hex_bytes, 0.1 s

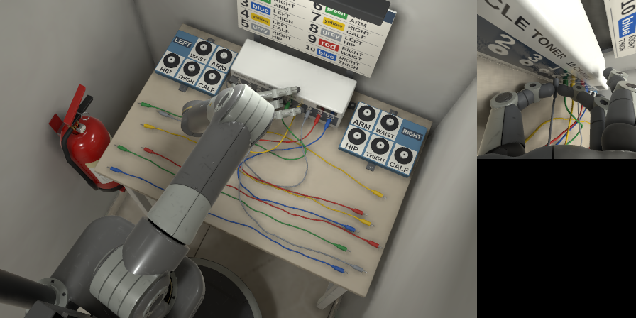R 68 1422 726, 78 48 39, 60 -76 -27, 4, tips 0 -16 159, 30 94 176, 0 11 161, -30 95 176. Base. Camera 1470, -3 93 36, 100 3 0

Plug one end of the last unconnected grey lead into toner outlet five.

7ED8047F08057F57FFFFF8007B9837800800800800871859800800800800800800
